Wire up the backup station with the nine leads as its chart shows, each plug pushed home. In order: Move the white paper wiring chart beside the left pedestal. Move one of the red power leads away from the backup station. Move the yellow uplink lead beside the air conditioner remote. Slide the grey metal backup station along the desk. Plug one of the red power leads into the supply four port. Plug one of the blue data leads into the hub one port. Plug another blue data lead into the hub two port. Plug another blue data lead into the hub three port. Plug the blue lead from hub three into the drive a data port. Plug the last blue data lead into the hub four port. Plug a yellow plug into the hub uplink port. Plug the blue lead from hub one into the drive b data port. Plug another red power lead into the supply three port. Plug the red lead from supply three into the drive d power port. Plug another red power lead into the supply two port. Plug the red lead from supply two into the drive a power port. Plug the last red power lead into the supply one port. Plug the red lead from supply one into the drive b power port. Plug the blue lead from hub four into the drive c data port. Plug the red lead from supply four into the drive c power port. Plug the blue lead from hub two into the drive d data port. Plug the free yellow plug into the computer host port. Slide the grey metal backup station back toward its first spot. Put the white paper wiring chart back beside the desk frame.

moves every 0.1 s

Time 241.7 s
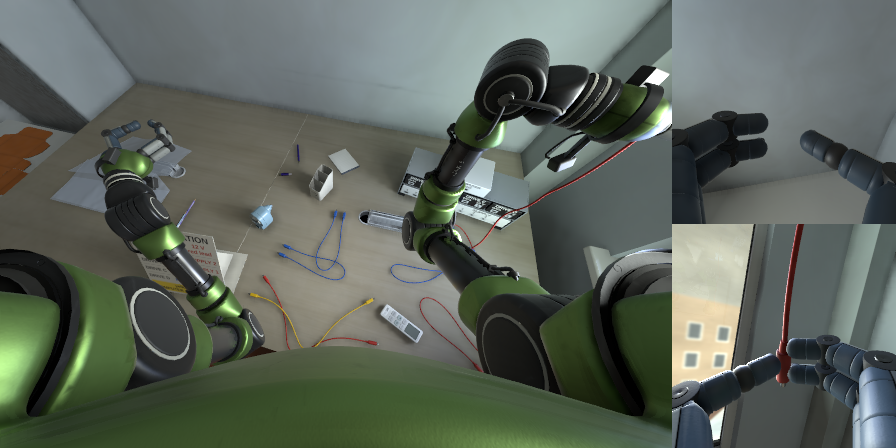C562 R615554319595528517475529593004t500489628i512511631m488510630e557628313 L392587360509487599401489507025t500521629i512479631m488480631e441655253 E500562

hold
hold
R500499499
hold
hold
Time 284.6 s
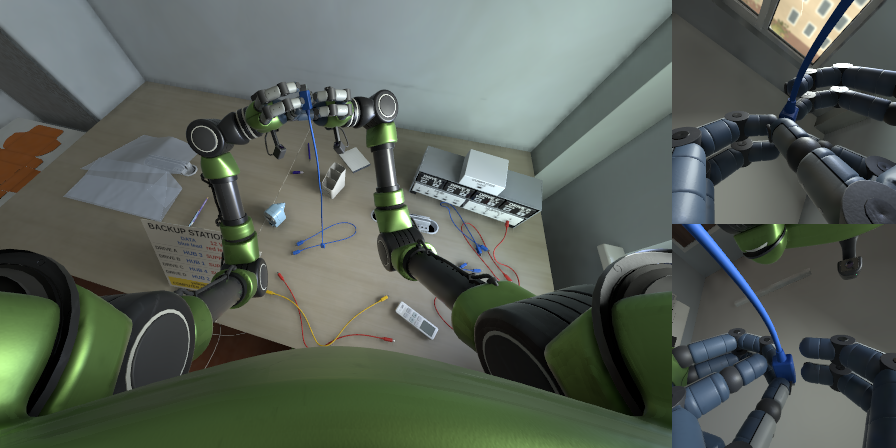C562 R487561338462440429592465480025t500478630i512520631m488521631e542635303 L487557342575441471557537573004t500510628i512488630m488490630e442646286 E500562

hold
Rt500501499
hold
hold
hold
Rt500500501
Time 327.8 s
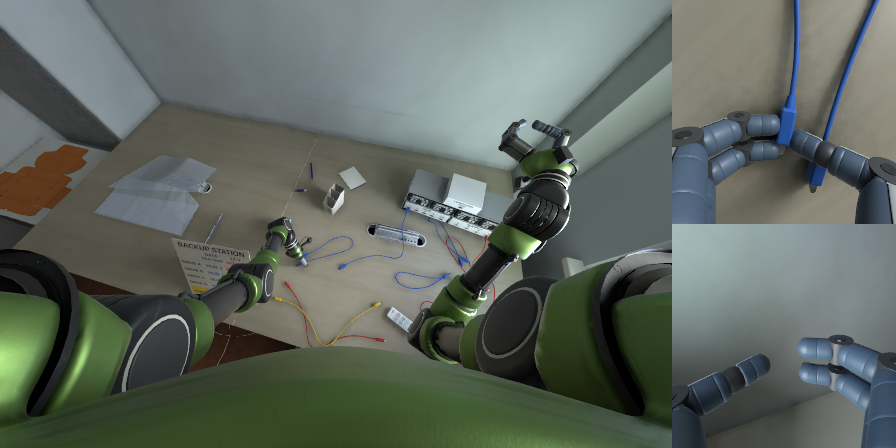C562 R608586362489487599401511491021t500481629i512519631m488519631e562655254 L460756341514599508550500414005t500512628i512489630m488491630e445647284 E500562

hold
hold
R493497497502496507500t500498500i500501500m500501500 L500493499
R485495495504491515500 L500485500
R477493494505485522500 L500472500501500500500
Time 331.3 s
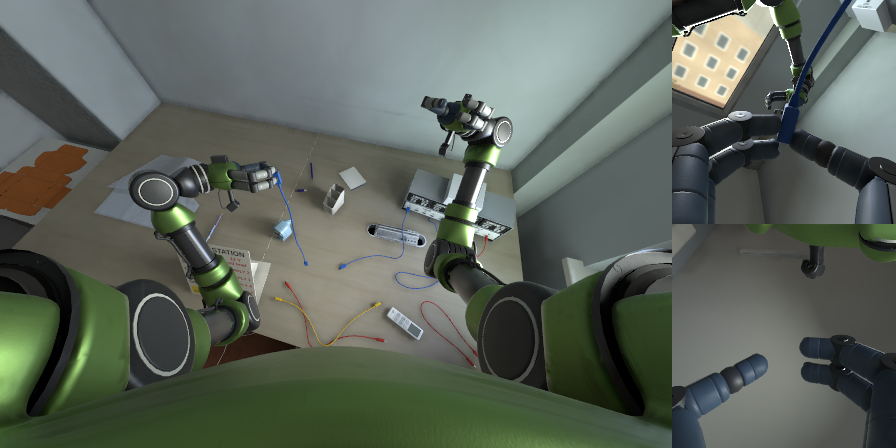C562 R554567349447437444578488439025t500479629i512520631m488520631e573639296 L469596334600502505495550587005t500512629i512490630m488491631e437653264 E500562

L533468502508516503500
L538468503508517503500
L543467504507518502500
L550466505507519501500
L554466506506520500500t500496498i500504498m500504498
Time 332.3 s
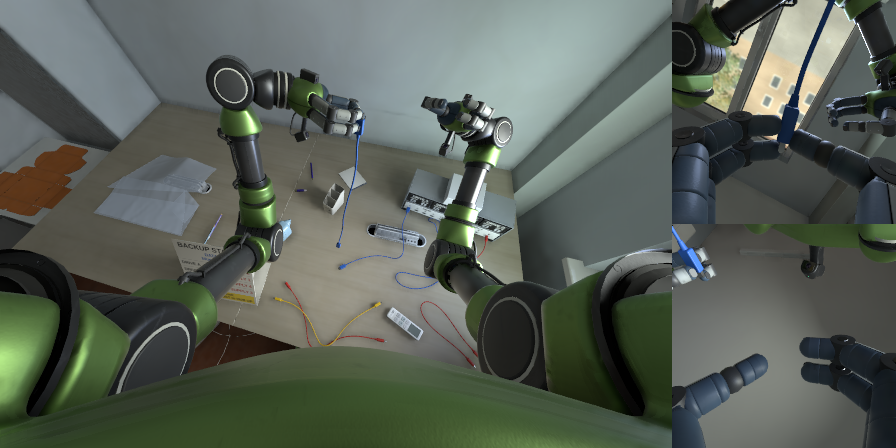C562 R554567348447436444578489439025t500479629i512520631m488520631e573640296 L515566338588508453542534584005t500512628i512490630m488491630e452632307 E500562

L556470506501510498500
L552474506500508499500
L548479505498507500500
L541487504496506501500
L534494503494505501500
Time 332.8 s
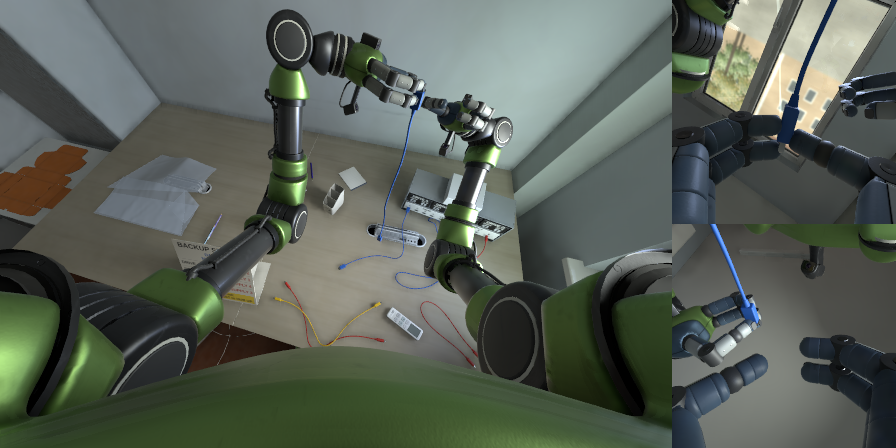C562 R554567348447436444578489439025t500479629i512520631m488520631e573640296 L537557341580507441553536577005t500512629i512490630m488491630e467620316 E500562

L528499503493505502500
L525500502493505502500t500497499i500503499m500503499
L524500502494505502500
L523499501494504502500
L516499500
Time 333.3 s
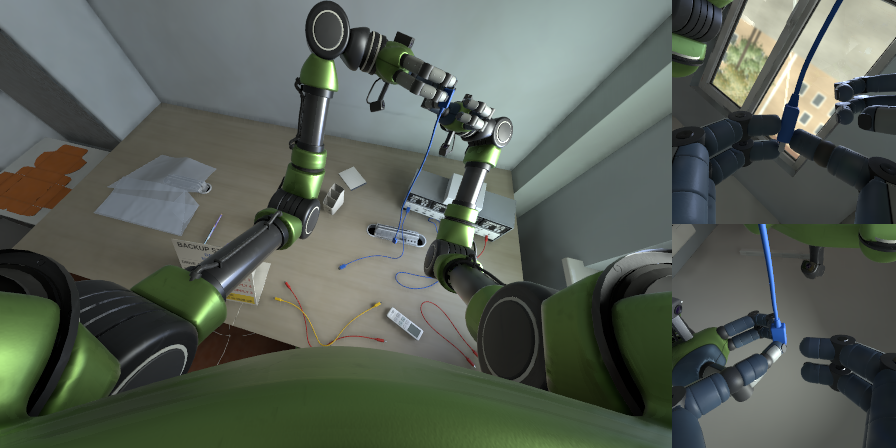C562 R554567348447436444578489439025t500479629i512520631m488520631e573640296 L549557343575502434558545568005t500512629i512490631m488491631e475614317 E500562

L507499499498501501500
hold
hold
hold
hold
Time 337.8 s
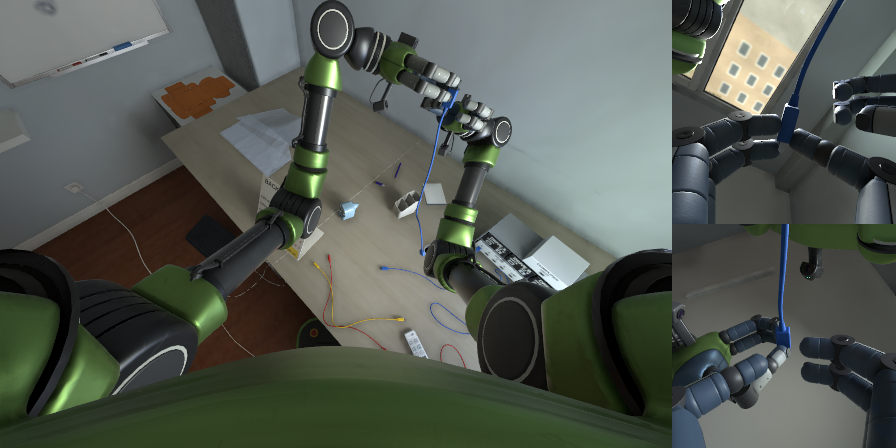C562 R554567348448437443579489440025t500479629i512520631m488520631e573639296 L550557343575502434558546567005t500512629i512490631m488491631e476614317 E500562

R499516499e500517502 L498516498e500517501
R499524499e500524502 L499524499e500524501
R499529499e500526500 L499530499e499528499
R498530499e499526499 L499530499e499528499
R498527498e500525500 L498527498e499526500
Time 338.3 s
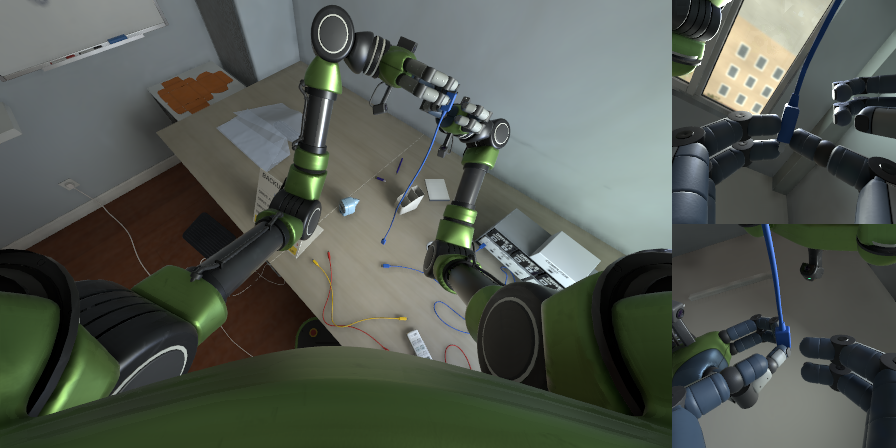C562 R554569348448437443579489440025t500479629i512520631m488520631e572640295 L550558343575502434558547567005t500512629i512490631m488491631e476615316 E500562

R498525498e500524501 L498524498e499524501
R499523498e500523502 L498523498e500523501
R499524498e500523502 L498524498e500523501
R499523499e500523502 L499523499e500523501
R499522499e500523502 L499522499e500523501
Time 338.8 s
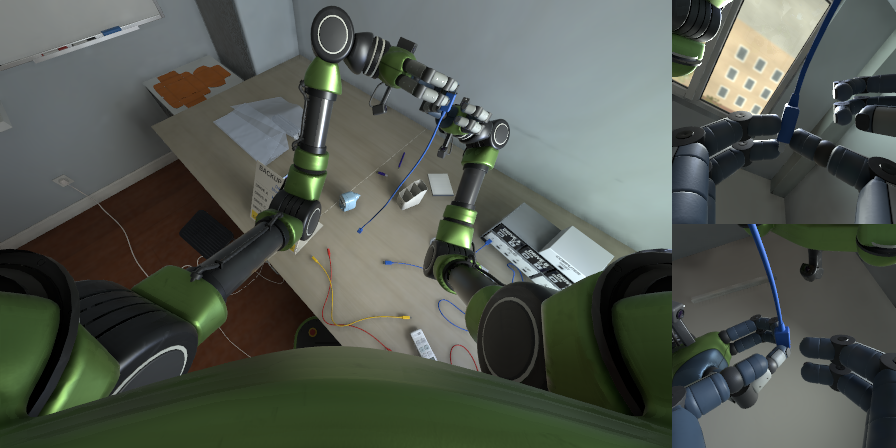C562 R554569348448437443579489440025t500479629i512520631m488520631e572640295 L550559343575502434558546567005t500512629i512490631m488491631e476615316 E500562

R498521499e500523502 L499521499e500522502
R498517498e501522503 L498518498e501520503
R498511498e501516504 L498511498e501514503
hold
hold
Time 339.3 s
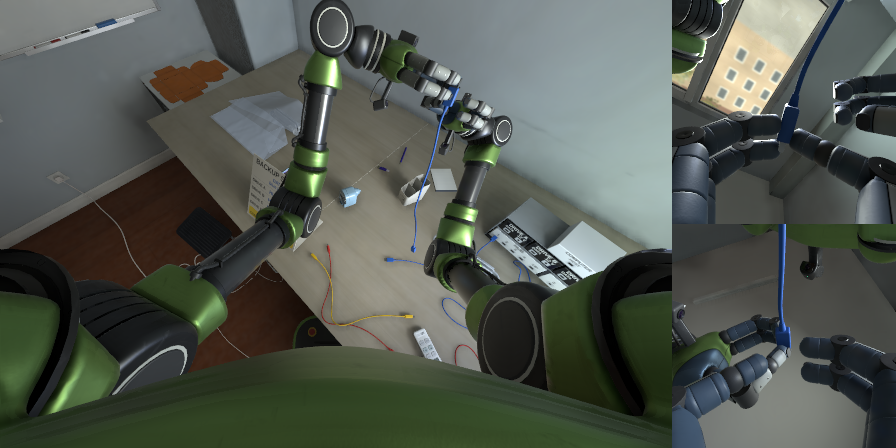C562 R554567348448437443579489440025t500479629i512520631m488520631e573639296 L550556343575502434558546567005t500512629i512490631m488491631e476613317 E500562

hold
hold
hold
hold
hold
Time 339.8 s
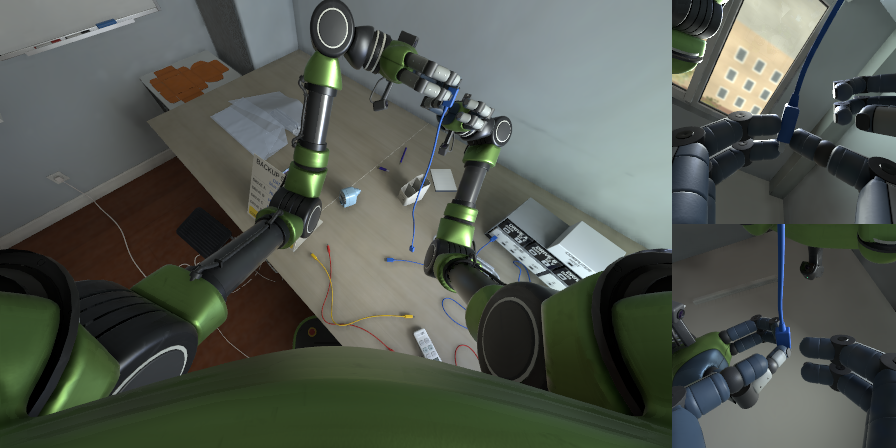C562 R554567348448437443579489440025t500479629i512520631m488520631e573639296 L550556343575502434558546567005t500512629i512490631m488491631e476614317 E500562

hold
hold
hold
hold
hold
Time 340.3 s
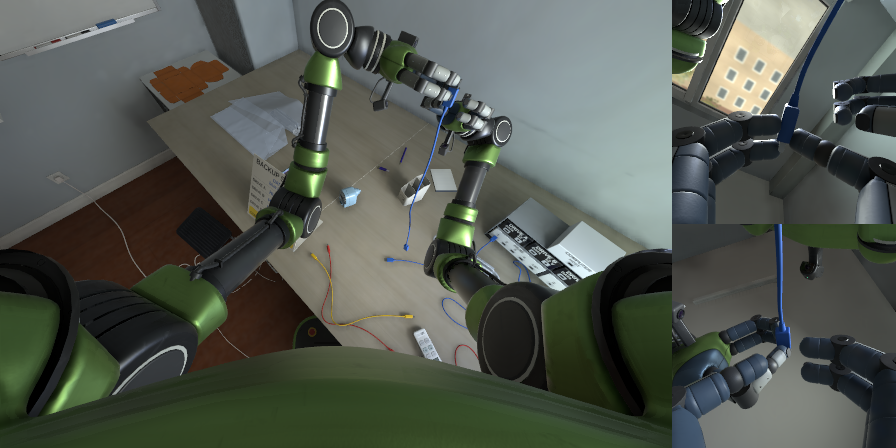C562 R554567348448437443579489440025t500479629i512520631m488520631e573639296 L550556343575502434558546567005t500512629i512490631m488491631e476614317 E500562

hold
R493493494503497497500
R488487489506495495500
R485484486508494494500
R486486487506496495500
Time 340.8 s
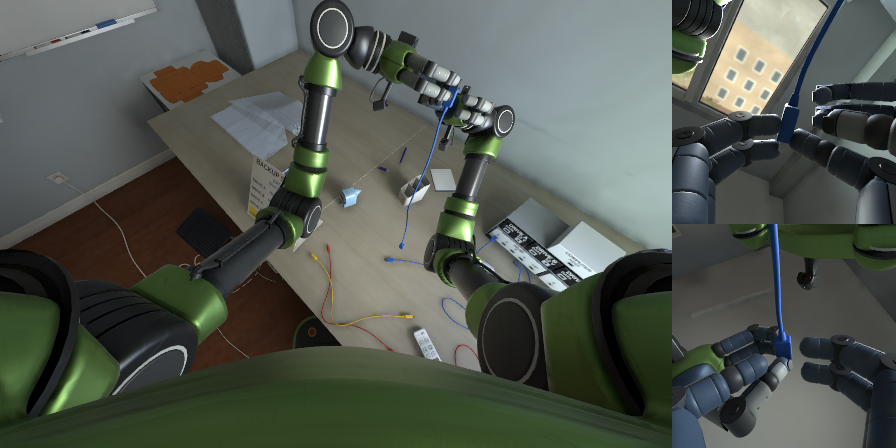C562 R550563345448444436582489443025t500479629i512520631m488520631e572637299 L550556343575502434558546567005t500512629i512490631m488491631e476614317 E500562

R488489488504497497500
R491491489
R493492490
R494494492
R495496495
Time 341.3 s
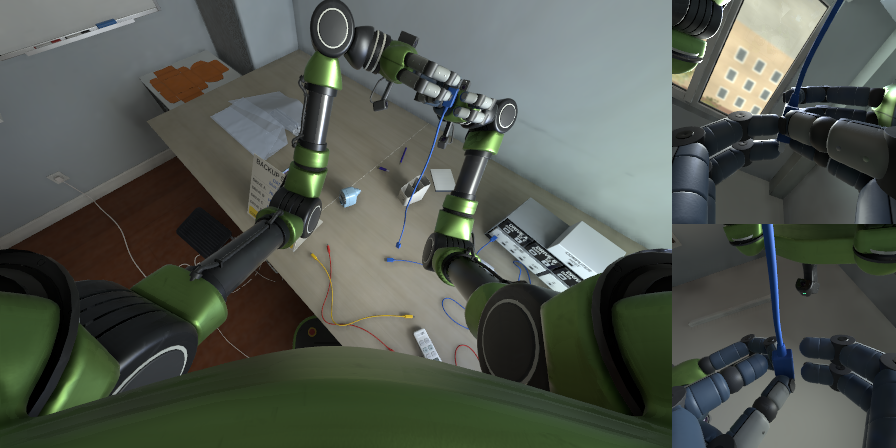C562 R547560341448446434582489445025t500479629i512520631m488520631e571637300 L550556343575502434558546567005t500512629i512490631m488491631e476614317 E500562

hold
hold
hold
hold
hold
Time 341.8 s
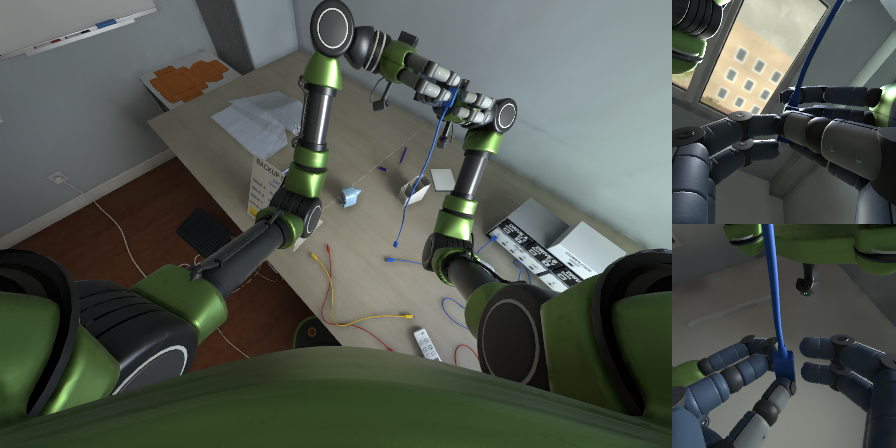C562 R547559341448446434582489445025t500479629i512520631m488520631e571637300 L550556343575502434558546567005t500512629i512490631m488491631e476614317 E500562

hold
Rt500503500i500496500m500496500
Rt500505500i500495500m500495500
Rt500505500i500495500m500495500
Rt500505500i500495500m500495500
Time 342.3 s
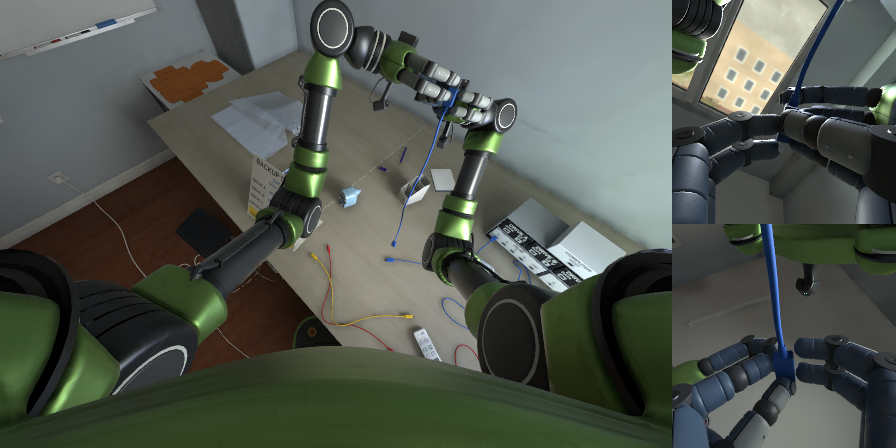C562 R547559341448446434582489445016t500483629i512516631m488516631e571637300 L550556343575502434558546567005t500512629i512490631m488491631e476614317 E500562

Rt500505500i500495500m500495500
Rt500500501i500495500m500499500
Rt500501499i500499499m500499499
Rt500504497i500498498m500497498
Rt500507495i500497497m500495497
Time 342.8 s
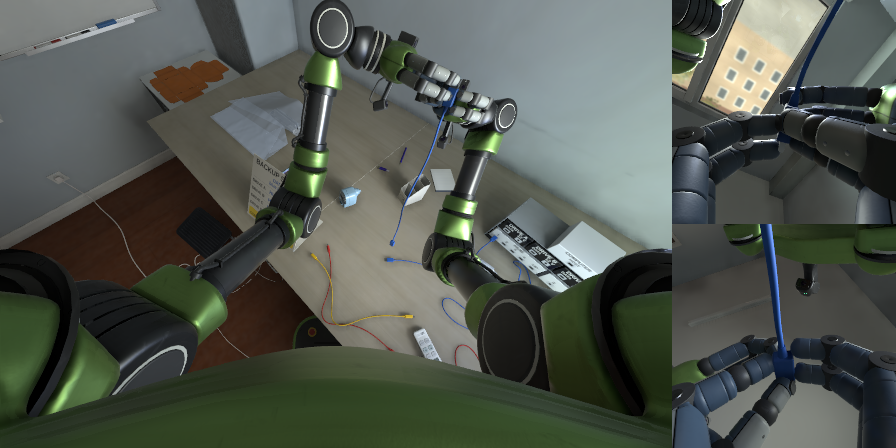C562 R547559341448446434582489445012t500485629i512514631m488514631e571637300 L550556343575502434558546567005t500512629i512490631m488491631e476614317 E500562

Ri500496497
Rt500506497
Rm500495498
hold
hold
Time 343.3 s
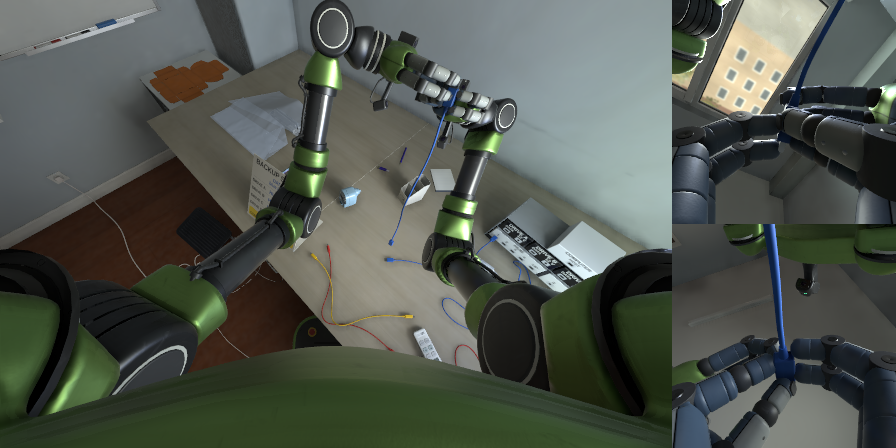C562 R547559341448446434582489445011t500486629i512514630m488514630e571637300 L550556343575502434558546567005t500512629i512490630m488491631e476614317 E500562

hold
hold
hold
Lt500496497
hold
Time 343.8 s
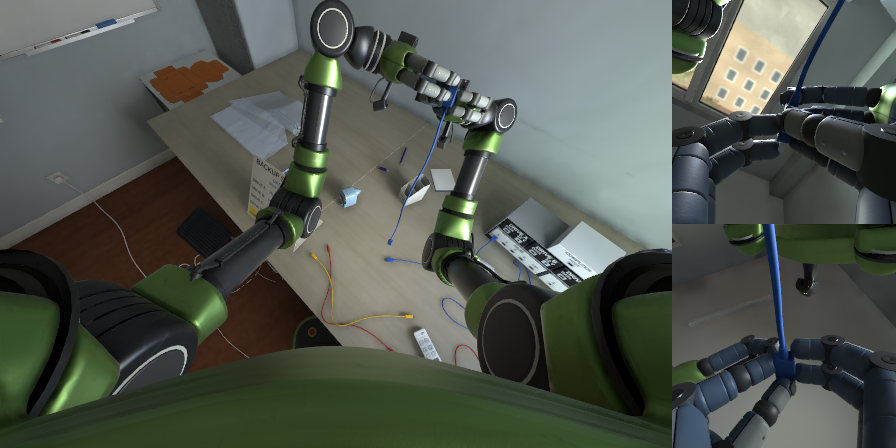C562 R547559341448446434582489445011t500486629i512514630m488514630e571637300 L550556343575502434558546567005t500512629i512490630m488491631e476614317 E500562

hold
hold
hold
hold
hold
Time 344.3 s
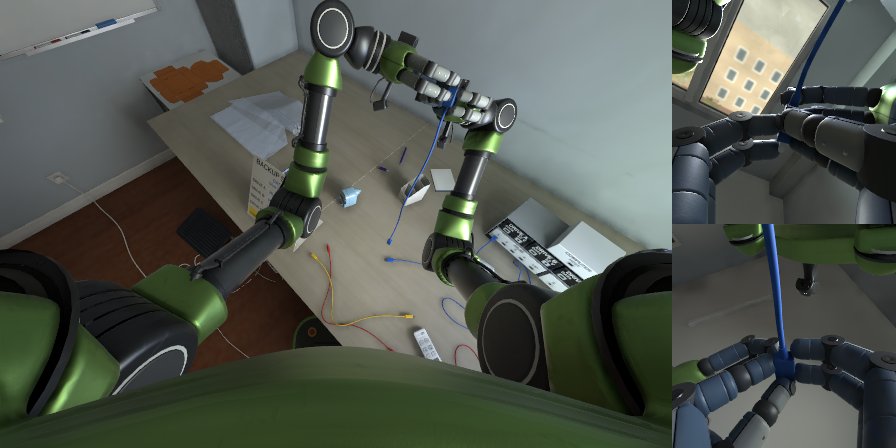C562 R547559341448446434582489445011t500486629i512514630m488514630e571637300 L550556343575502434558546567005t500512629i512490630m488491631e476614317 E500562

hold
hold
hold
Rt500507497i500494498m500493497 Lt500497499i500502499m500502499
Rt500510495i500492497m500491496 Lt500499500i500501500m500501500
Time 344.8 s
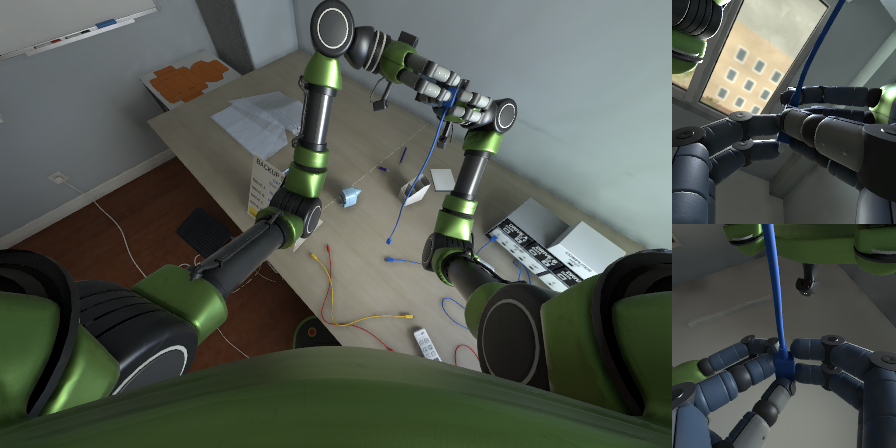C562 R547559341448446434582489445011t500486629i512513630m488514630e571637300 L550556343575502434558546567005t500513629i512490631m488491631e476614317 E500562

Lt500501500i500499500m500499500
Rt500510494 Lt500502500i500497500m500497500
Rm500491495 Lt500504500i500496500m500496500
Lt500506500i500494500m500493500
Lt500506500i500495500m500493500
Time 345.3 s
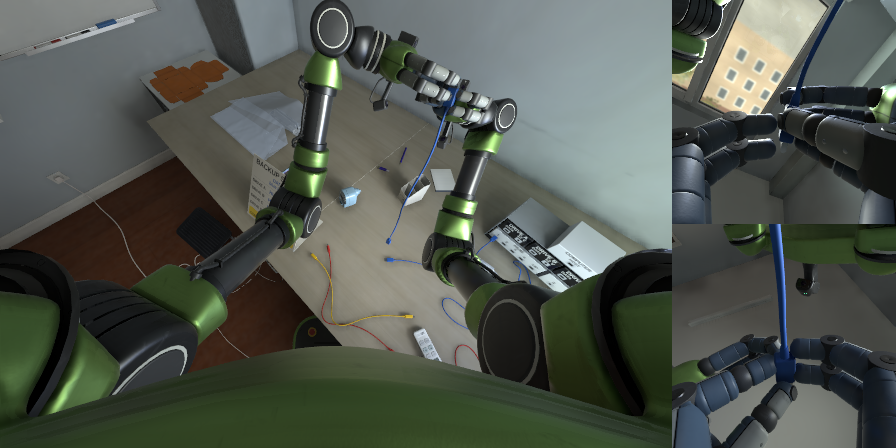C562 R547559341448446434582489445010t500487628i512513630m488514630e571637300 L550556343575502434558546567014t500517629i512486631m488487631e476614317 E500562

Lt500502500i500496500m500495500
hold
hold
L496499500
L490499507
L481499514
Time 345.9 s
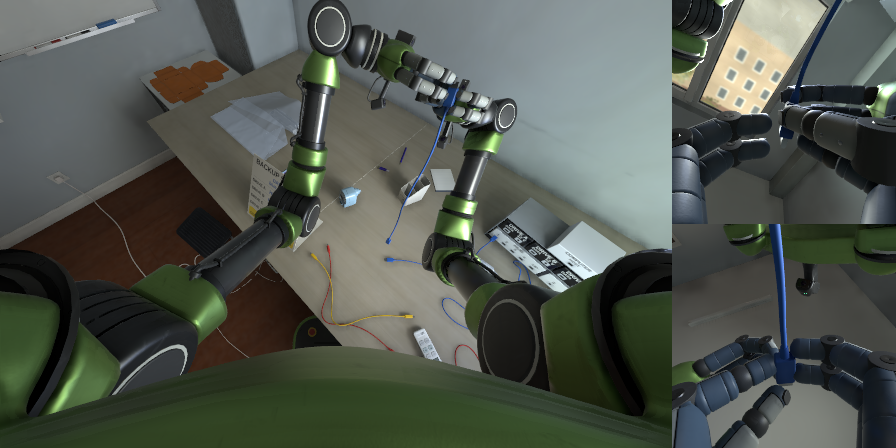C562 R547559341448446434582489445010t500487628i512513630m488514630e571637300 L549556344575502434558546567020t500519629i512482631m488482631e476613318 E500562

L471499520501498501500
L462500522503495502500
L452503521506490505500
R499498498501502499500 L443508517508484506500
R500493499502507496500t500509495i500491495 L435513513508478506500
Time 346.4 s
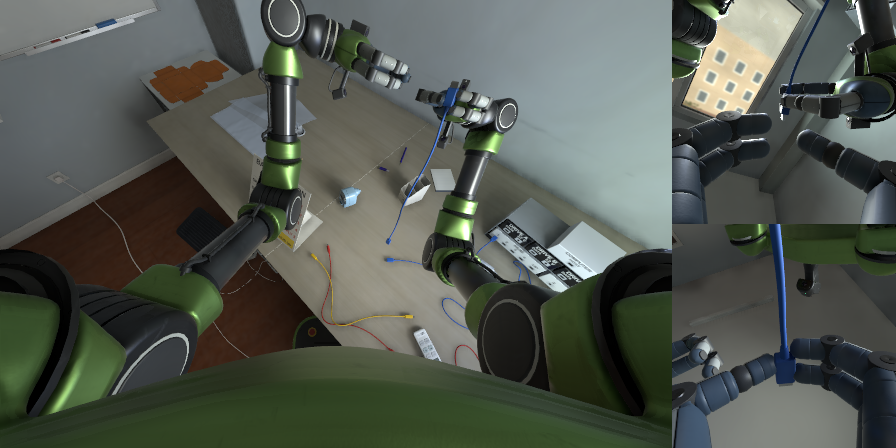C562 R547559341447447434581488443010t500487628i512513630m488514630e571637300 L529559354584511446544544578020t500519629i512482631m488482631e465613321 E500562

R501488500504513493500 L430517509508474504500
R503483502506520491500 L428520507507472500500
R504479502508525489500 L428522505506471496500
R505476503510530487500 L428522504506471492500
R505473504512533486500 L429521502506470489500
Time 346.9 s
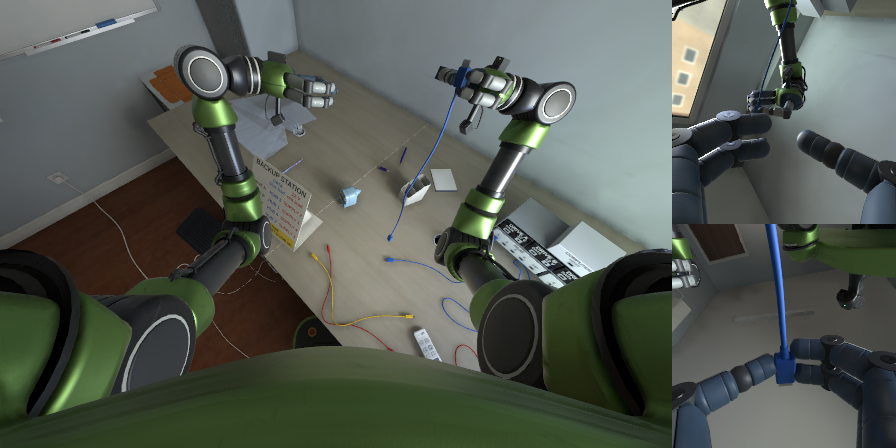C562 R548553343422462450559485420010t500486628i512513630m488514630e579634302 L500567358598513485510536593020t500519629i512482631m488482631e444630310 E500562

R506471506514535487500 L428519501507470486500
R506470507515536488500 L428517501508469485500
R507470509515537490500 L428514501508469485500
R507471512516537492500 L428512502509468487500
R508476516515537494500 L428511502509467489500
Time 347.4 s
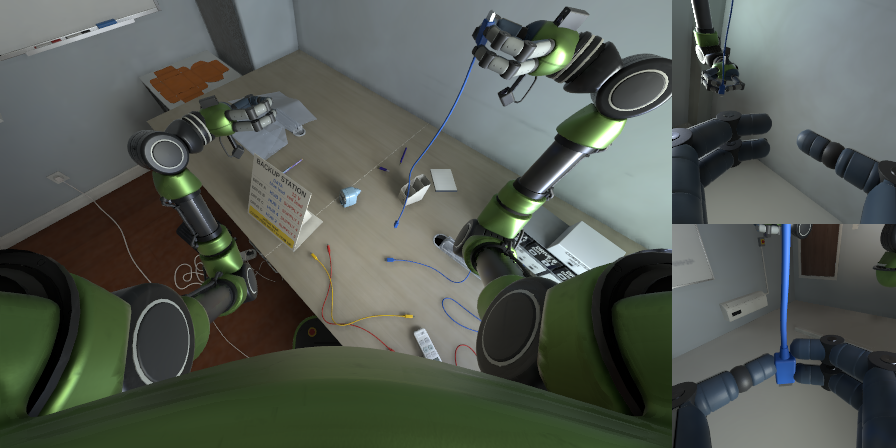C562 R551539350401486501499503400010t500487628i512513630m488513630e590628304 L464575361592489538466526590020t500519629i512482631m488482631e434647282 E500562

R509482519513535497500 L428511503509467492500
R511489521511533500500 L428512503509467495500
R511494522509529502500 L428512502508466498500
R511497522507525503500 L428513501507466502500
R510499520504519503500 L429513499506466505500
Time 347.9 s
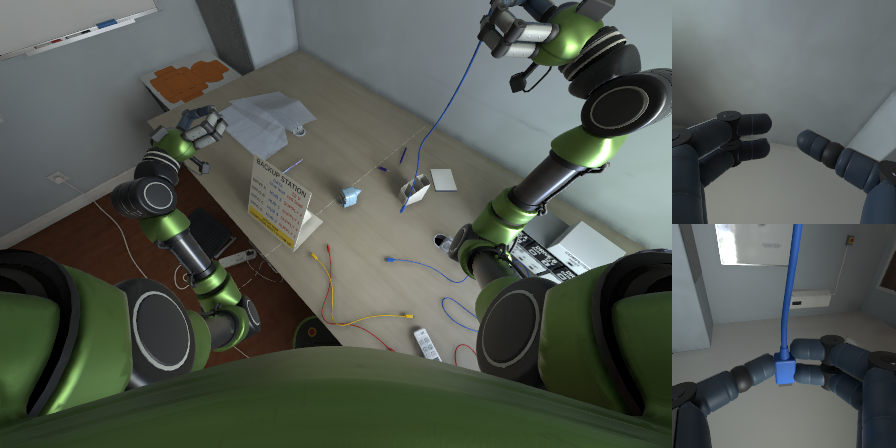C562 R556535361412483543454517413010t500487628i512513630m488513630e588630302 L431580363561478577425517564020t500519629i512482631m488482631e437654261 E500562

R509500518501511503500t500508496 L429513498505466509500
R507500516499505503500 L430513496503467512500
R507500516497501502500 L434511495501468514500
R508499516497500502500 L439510494500470515500
R509499516497500502500 L448507494499474515500
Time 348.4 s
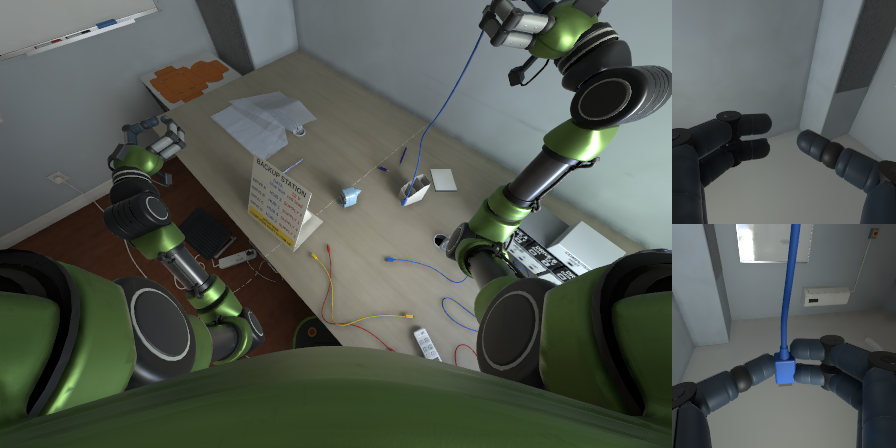C562 R560535369415481549448513416010t500486628i512513630m488513630e586630303 L400585361521484596402497521020t500519629i512482631m488482631e440655253 E500562

R508499514497500502500 L459505494498480512500
R505499509 L476502496499488507500
L489501498499494503500
hold
R500499498500501500500
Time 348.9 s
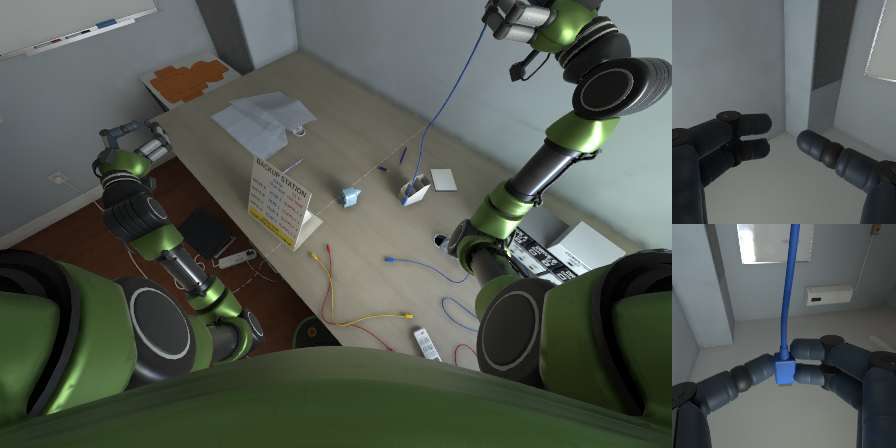C562 R562535373415481550448511415010t500486628i512513630m488513630e587629305 L391586360508487599401489507020t500519629i512482631m488482631e440655253 E500562

hold
hold
hold
hold
hold
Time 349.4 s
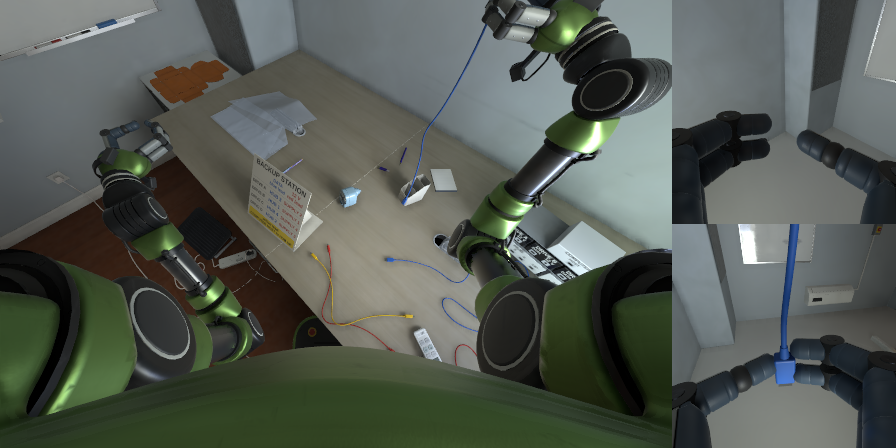C562 R562535373416481550447511416010t500486628i512513630m488513630e587629305 L391586360508487599401489507020t500519629i512482631m488482631e440655253 E500562

L501499499
hold
hold
hold
R499513499497499501500
R500527499495499503500
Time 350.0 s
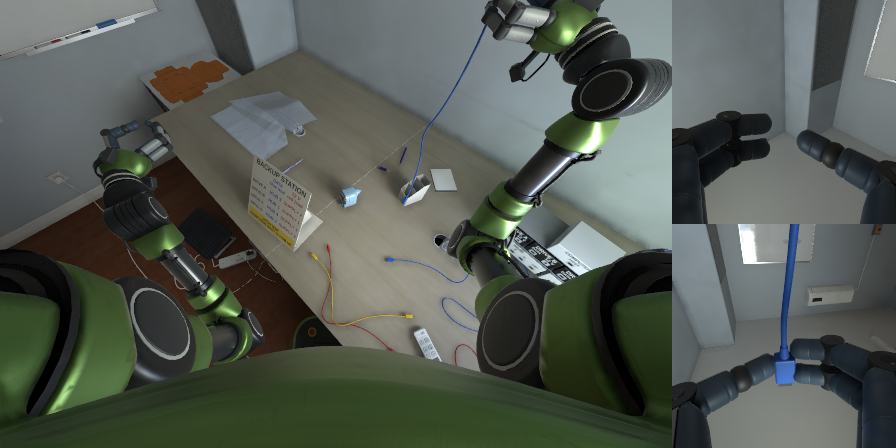C562 R562535373416481550447510416010t500486628i512513630m488513630e587630304 L391586360508487599401489507020t500519629i512482631m488482631e440655253 E500562

R500542499492500504500
R500550498490500505500
R500557498488500506500
R500561498486500507500
R500563499486500508500
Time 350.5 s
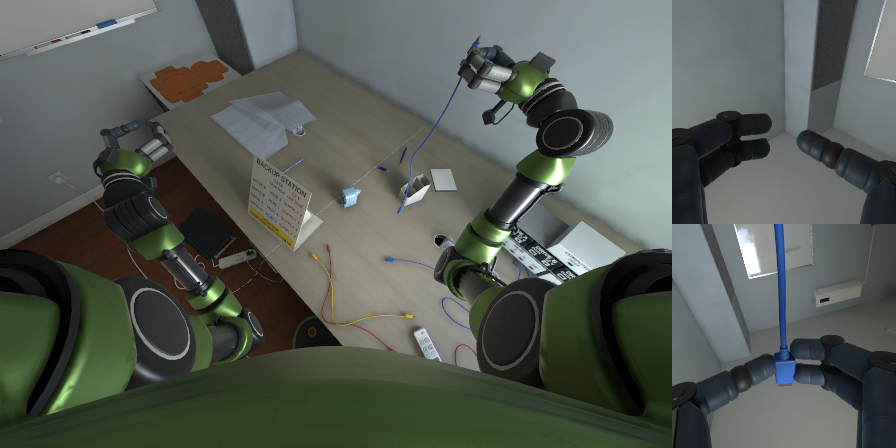C562 R562559373417482553448491415010t500486628i512513630m488513630e579642290 L391586360508487599401489507020t500519629i512482631m488482631e440655253 E500562

R502563498485500508500
R506564496485501508500
R513563493485503507500
R523562490486506508500
R532560486486509508500
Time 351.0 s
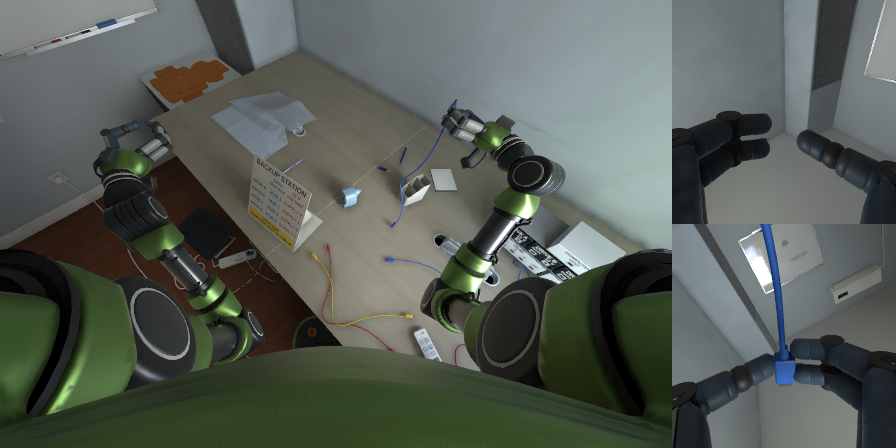C562 R566588371421485560447466422010t500486628i512513630m488513630e571651271 L391586360508487599401489507020t500519629i512482631m488482631e440655253 E500562

R540559482486511507500
R545557480486513506500
R548555479486515503500
R548553479484517499500 L500500499
R549552479481519495500
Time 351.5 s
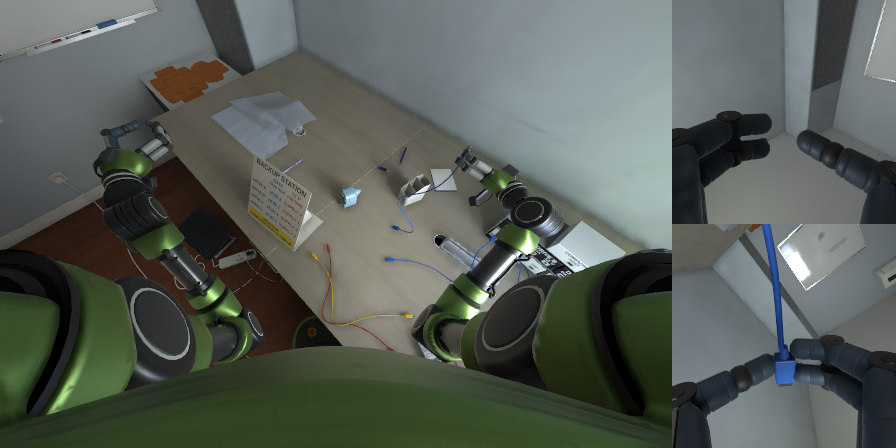C562 R587615364437495577436446445010t500486628i512513630m488513630e564655256 L391586360508487599401489507020t500519629i512482631m488482631e440655253 E500562

R550551479479520493500
R551549479478520492500
R551549479476520492500
R552549480475519492500
R552549480475519493500
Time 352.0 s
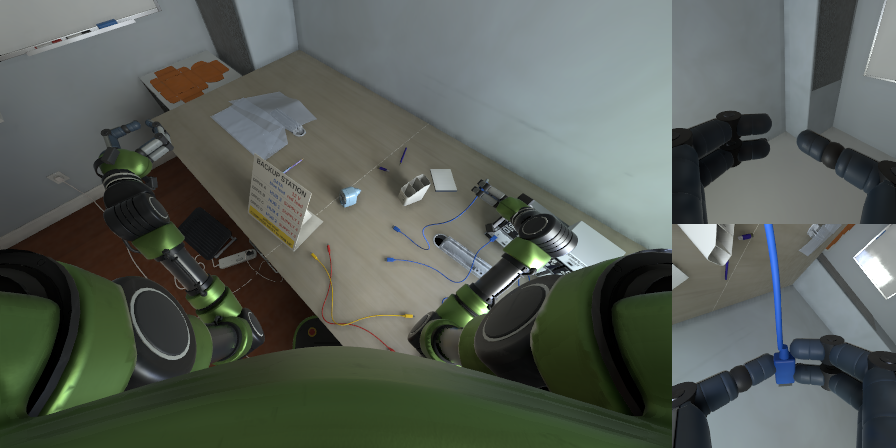C562 R608637356461526588420442482010t500486628i512513630m488513630e562655253 L391586360508487599401489507020t500519629i512482631m488482631e440655253 E500562

R553549480474518494500
R553548480474518495500
R553548480473517496500
R554548481472517497500
R554548481471517498500
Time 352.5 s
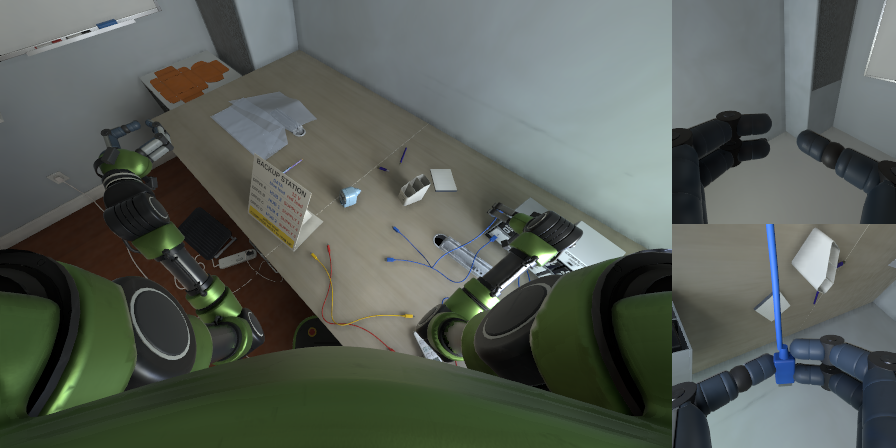C562 R636663346490565575418452531010t500486628i512513630m488513630e569654258 L391586360508487599401489507020t500519629i512482631m488482631e440655253 E500562

R554548482470517499500
R553546483470516500500
R551545484471514501500
R541544487475511501500
R530546490481508501500
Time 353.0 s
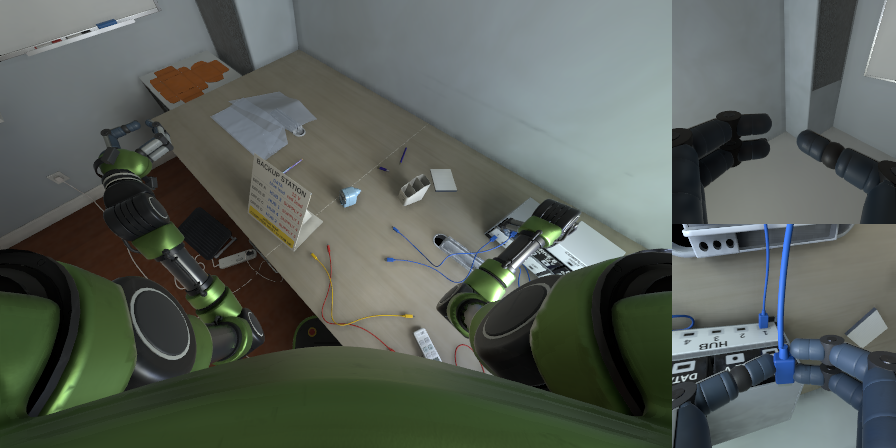C562 R659685338502591541429473565010t500486628i512513630m488513630e583649270 L391586360508487599401489507020t500519629i512482631m488482631e440655253 E500562

R517549494488505500500
R508551497
R502550499498501499500
R500548499
R499543499
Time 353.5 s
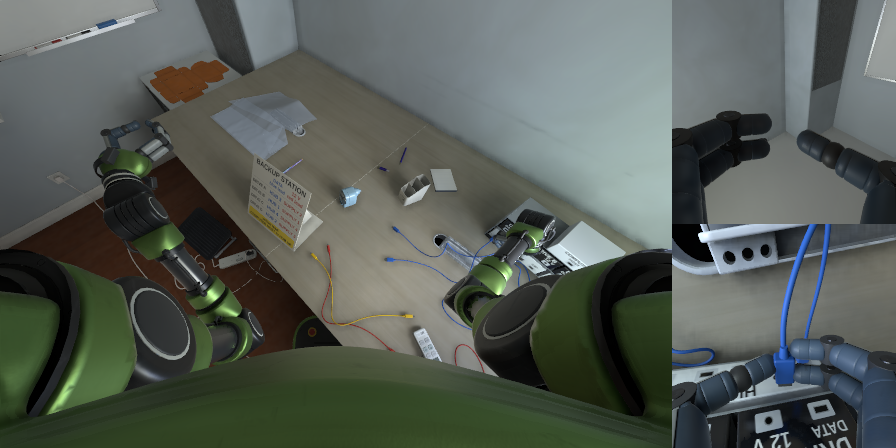C562 R664709336504595530432480571010t500486628i512513630m488513630e586646274 L391586360508487599401489507020t500519629i512482631m488482631e440655253 E500562

R498535499
R499521500
R499509500
hold
hold
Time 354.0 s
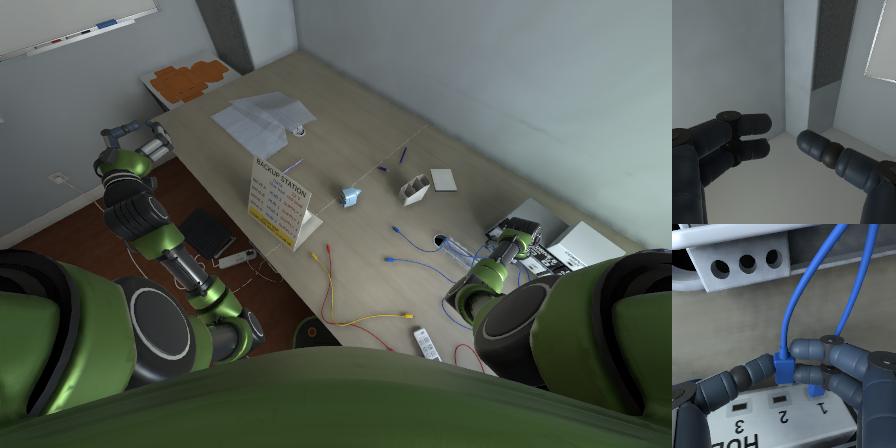C562 R663718336504595530432480571010t500486628i512513630m488513630e587646274 L391586360508487599401489507020t500519629i512482631m488482631e440655253 E500562

hold
hold
hold
R501499499
hold
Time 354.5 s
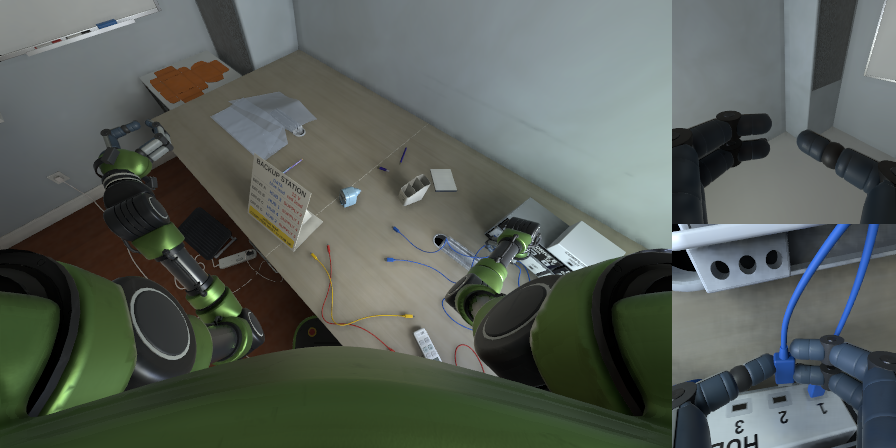C562 R663718336504595530432480571010t500486628i512513630m488513630e587646275 L391586360508487599401489507020t500519629i512482631m488482631e440655253 E500562

hold
hold
hold
hold
hold
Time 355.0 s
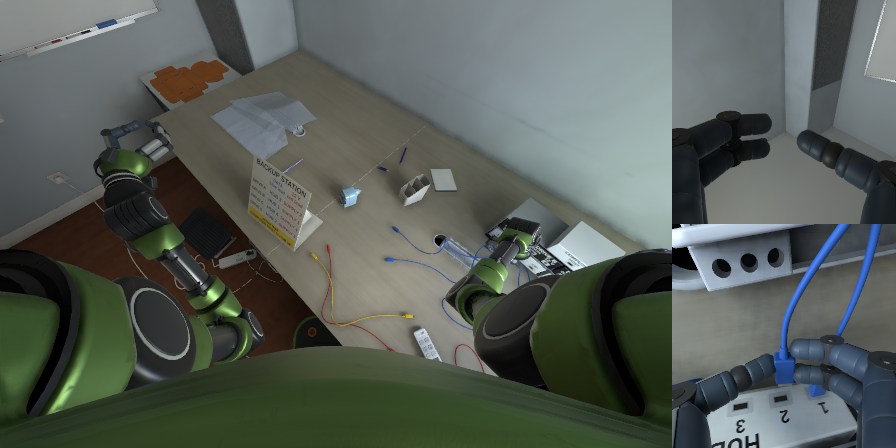C562 R664718336504595530432480571010t500486628i512513630m488513630e587646275 L391586360508487599401489507020t500519629i512482631m488482631e440655253 E500562

hold
hold
hold
hold
hold
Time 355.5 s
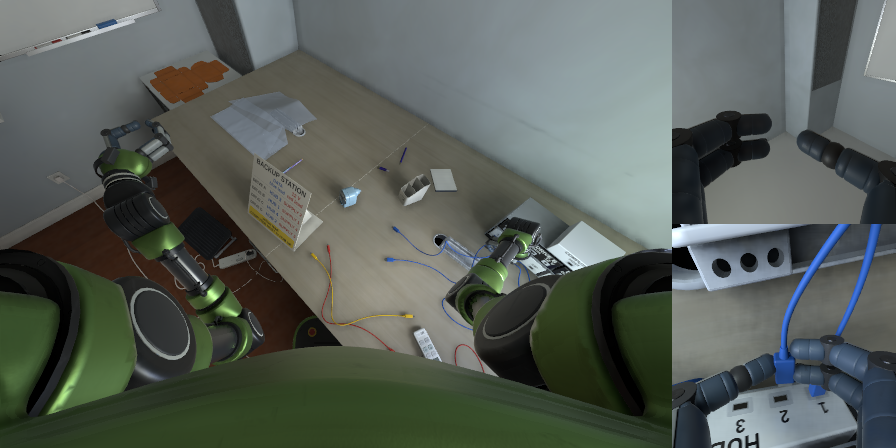C562 R664718336504595530432480571010t500486628i512513630m488513630e587646275 L391586360508487599401489507020t500519629i512482631m488482631e440655253 E500562

hold
hold
hold
hold
hold
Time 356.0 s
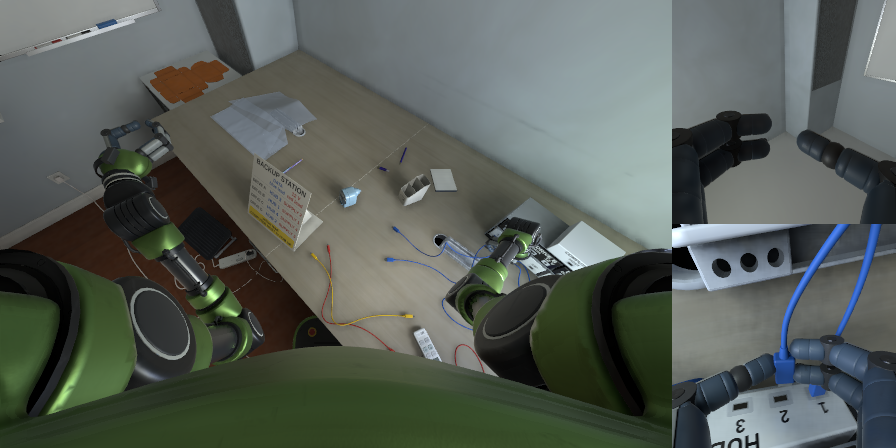C562 R664718336504595530432480571010t500486628i512513630m488513630e587646275 L391586360508487599401489507020t500519629i512482631m488482631e440655253 E500562

hold
hold
hold
hold
hold
